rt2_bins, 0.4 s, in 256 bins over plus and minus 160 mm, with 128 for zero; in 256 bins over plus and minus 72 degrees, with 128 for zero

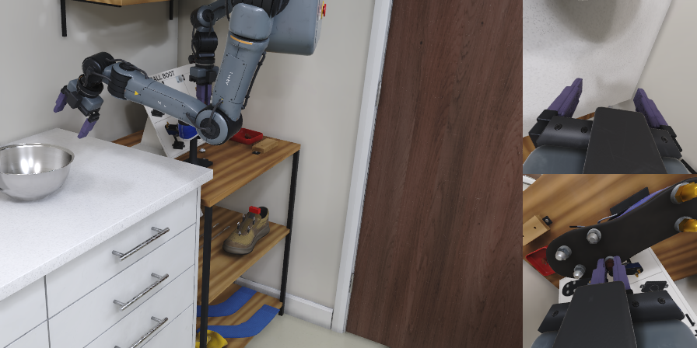R 304 -404 208, 0 1 -100, 59 81 0, 15. L 574 61 243, 52 -22 -83, 78 -27 56, 94. Base. Camera -171 1634 787, 11 -92 -37, -99 -15 7

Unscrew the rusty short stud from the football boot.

0 128 129 128 128 128 210 255 128 128 128 128 128 128 0 128 128 128
